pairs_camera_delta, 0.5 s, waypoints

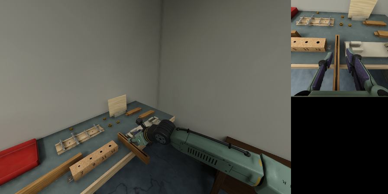R -64 223 560, -55 38 74, 68 -31 66, 39. Base. Camera 1371, 0 -93 -37

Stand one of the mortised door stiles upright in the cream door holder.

position x=-6 y=+12 z=+0 rotation rx=-1.8 ry=-0.7 rz=+0.9 | base forward=+0 left=+0 turn_left=+0.0
